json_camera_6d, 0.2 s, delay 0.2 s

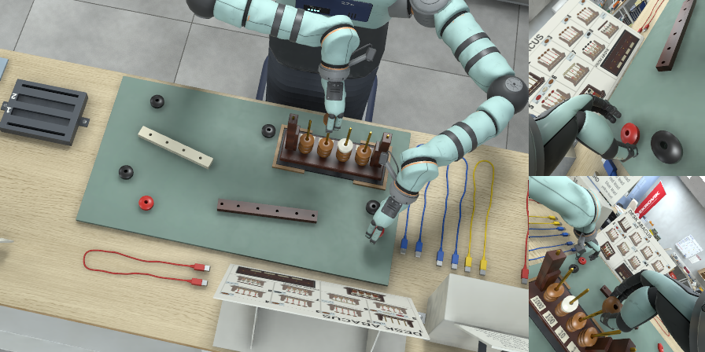R 152 -127 1729, -3 40 91, -7 91 -40, 25, tips 13 19 104, 18 57 105, 3 58 105. L 263 116 1800, -3 40 92, 54 -76 35, 49, tips 13 -8 105, 18 -70 106, 4 -70 106. Base. Camera 2583, 3 -40 -92
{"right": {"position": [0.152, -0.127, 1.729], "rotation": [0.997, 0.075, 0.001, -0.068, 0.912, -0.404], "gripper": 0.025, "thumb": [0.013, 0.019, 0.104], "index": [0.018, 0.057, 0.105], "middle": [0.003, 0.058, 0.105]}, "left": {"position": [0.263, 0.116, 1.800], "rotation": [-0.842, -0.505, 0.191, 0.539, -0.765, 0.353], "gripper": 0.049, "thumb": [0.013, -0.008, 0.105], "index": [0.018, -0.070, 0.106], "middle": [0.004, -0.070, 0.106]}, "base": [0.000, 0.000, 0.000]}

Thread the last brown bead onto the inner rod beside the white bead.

{"right": {"position": [0.152, -0.117, 1.748], "rotation": [0.997, 0.075, 0.001, -0.068, 0.912, -0.404], "gripper": 0.010, "thumb": [0.014, 0.036, 0.100], "index": [0.017, 0.047, 0.102], "middle": [0.004, 0.050, 0.103]}, "left": {"position": [0.263, 0.116, 1.800], "rotation": [-0.842, -0.505, 0.191, 0.539, -0.765, 0.353], "gripper": 0.050, "thumb": [0.013, -0.007, 0.105], "index": [0.018, -0.070, 0.106], "middle": [0.004, -0.070, 0.106]}, "base": [0.000, 0.000, 0.000]}
